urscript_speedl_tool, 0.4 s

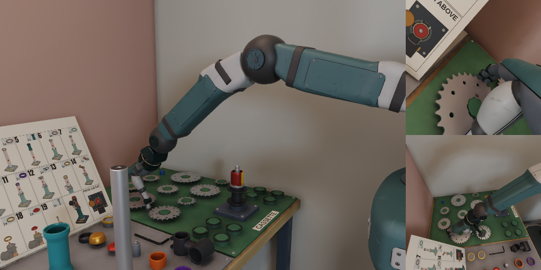R -211 397 926, -2 100 1, -80 -2 60, 96, tips 16 -20 118, 21 113 120, 4 113 121. Base. Camera 405, 0 20 98, 100 1 0

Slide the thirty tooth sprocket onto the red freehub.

speedl(in_tool([-0.001, 0.001, -0.010, 0.00, 0.00, 0.00]), a=5)
rq_move(0)
set_thumb([0.000, 0.000, 0.000])
set_index([0.000, 0.000, 0.000])
set_middle([0.000, 0.000, 0.000])
set_base([0.000, 0.000, 0.000])
